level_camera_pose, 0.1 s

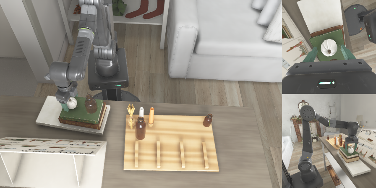R -316 1060 707, 0 100 0, 34 0 94, 81. Base. Camera 1204, 1 81 58, 100 -2 0
R421765427500600500534500594081 B500500500

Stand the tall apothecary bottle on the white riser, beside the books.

R421756427500600500534500594081
